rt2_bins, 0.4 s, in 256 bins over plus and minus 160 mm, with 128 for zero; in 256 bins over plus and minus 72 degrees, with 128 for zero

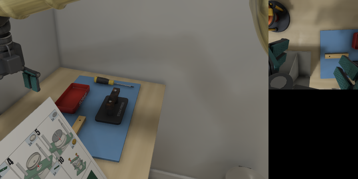R 879 -56 1023, 0 0 -100, 0 -100 0, 112. Base. Camera 398 209 1360, 37 -76 -53, -88 -48 7

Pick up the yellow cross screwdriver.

0 128 128 128 128 128 128 0 138 128 128
